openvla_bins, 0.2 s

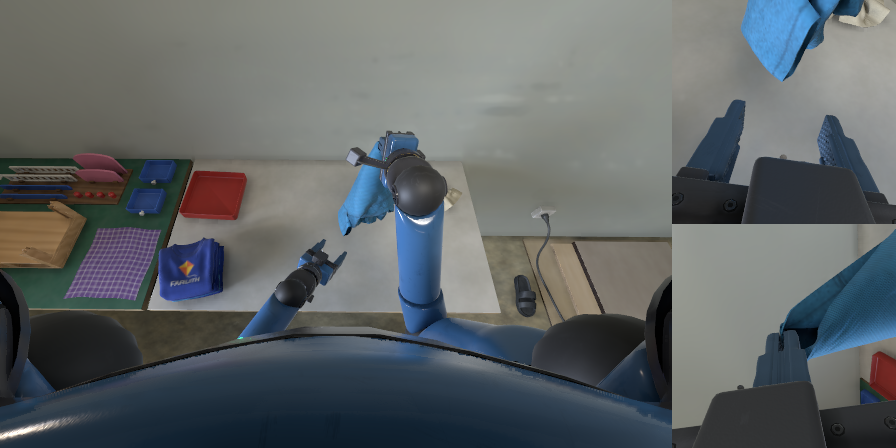R 109 -174 598, -6 -56 83, -6 83 55, 2. L -11 81 845, 44 -40 81, 85 48 -22, 65. Base. Camera 964, 0 -47 -88

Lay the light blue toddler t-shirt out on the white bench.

128 128 128 128 128 128 7 133 126 132 136 125 112 165 128 128 128
